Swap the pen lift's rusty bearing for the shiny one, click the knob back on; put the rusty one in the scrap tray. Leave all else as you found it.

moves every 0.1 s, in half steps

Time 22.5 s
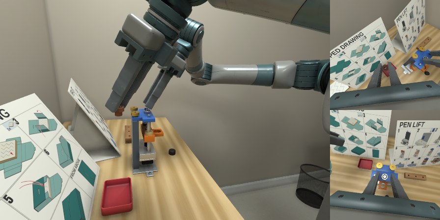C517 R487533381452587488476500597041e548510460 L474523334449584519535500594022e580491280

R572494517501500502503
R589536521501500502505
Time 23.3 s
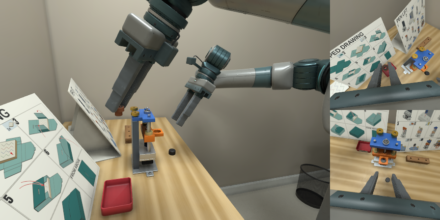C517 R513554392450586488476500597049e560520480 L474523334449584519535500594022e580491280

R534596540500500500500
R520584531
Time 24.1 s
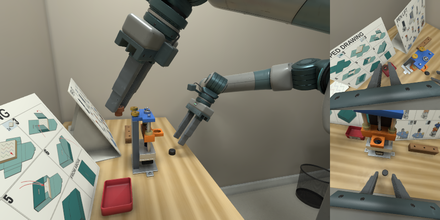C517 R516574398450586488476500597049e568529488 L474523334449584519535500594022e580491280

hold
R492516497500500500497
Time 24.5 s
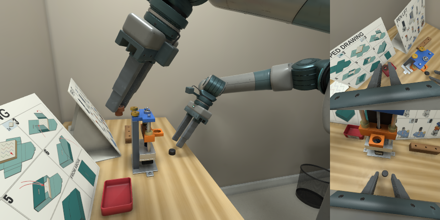C517 R514578398450586488476500597046e568530488 L474523334449584519535500594022e580491280

R480534493
R485528496
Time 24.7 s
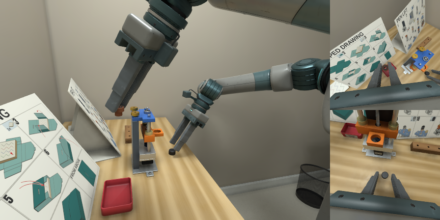C517 R512581397450586488476500597046e568532487 L474523334449584519535500594022e580491280

R487524495
R487524495
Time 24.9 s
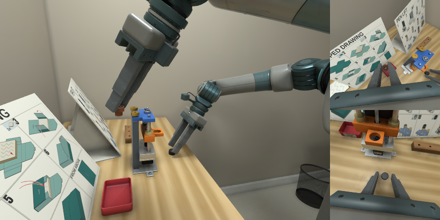C517 R510584397450586488476500597046e568533486 L474523334449584519535500594022e580491280

R487522495
R492514497
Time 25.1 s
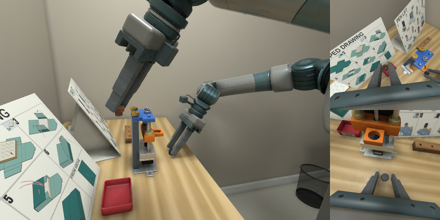C517 R509586397450586488476500597046e568534486 L474523334449584519535500594022e580491280

hold
hold
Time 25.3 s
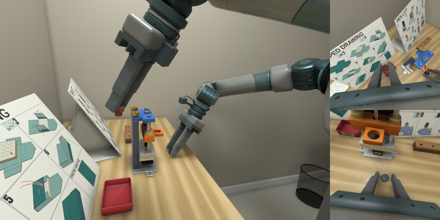C517 R509586397450586488476500597046e568535485 L474523334449584519535500594022e580491280

R502498499500500500460
R502498499500500500460
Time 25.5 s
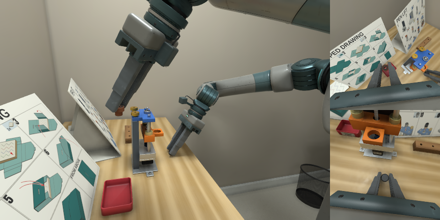C517 R509586397450586488476500597028e568535485 L474523334449584519535500594022e580491280

R502498499500500500471
hold
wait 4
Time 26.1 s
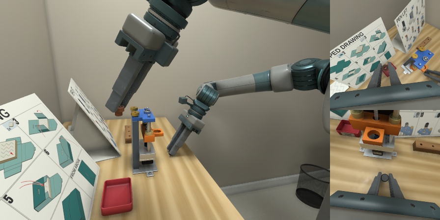C517 R508586397450586488476500597027e568535485 L474523334449584519535500594022e580491280

R504472498
R503446497
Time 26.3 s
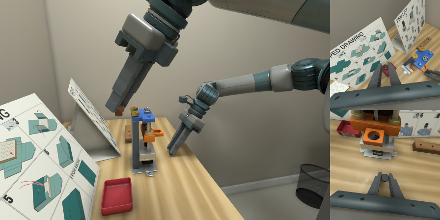C517 R509584397450586488476500597027e568535485 L474523334449584519535500594022e580491280

R505416491e481464491
R509402485e474454485
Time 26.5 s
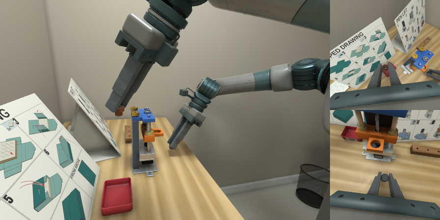C517 R509577396450586487476500597027e567532485 L474523334449584519535500594022e580491280

R511388480e469450478
R509380476
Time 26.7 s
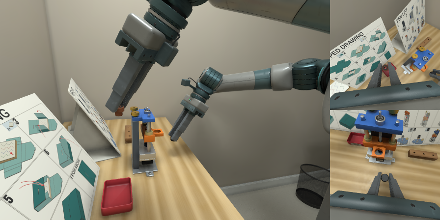C517 R510567394450586487476500597027e564527484 L474523334449584519535500594022e580491280

R502374475
R495374474
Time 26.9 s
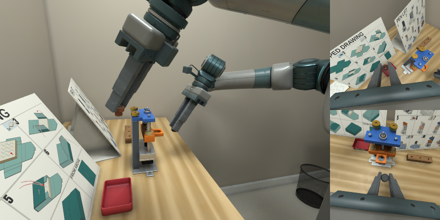C517 R510556392450586487476500597027e561523481 L474523334449584519535500594022e580491280

R483376475
R474378474
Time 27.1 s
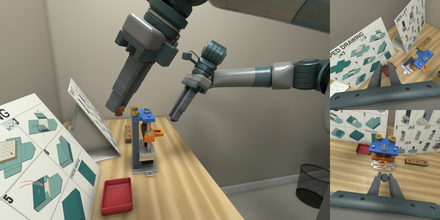C517 R508545390450586488476500597027e558518477 L474523334449584519535500594022e580491280

R460382473
R449390472
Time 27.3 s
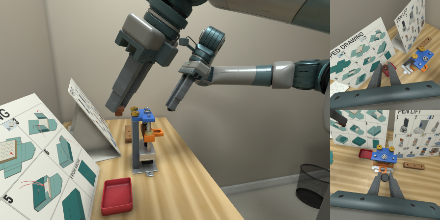C517 R504535388451586488476500597027e555513473 L474523334449584519535500594022e580491280

R431410466
R417432464
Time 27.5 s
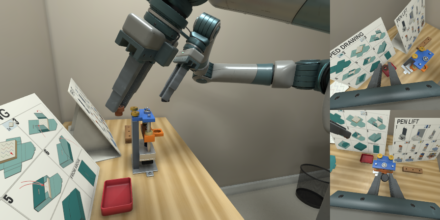C517 R498527385451586488476500597027e551508467 L474523334449584519535500594022e580491280

R415464464
R427490470
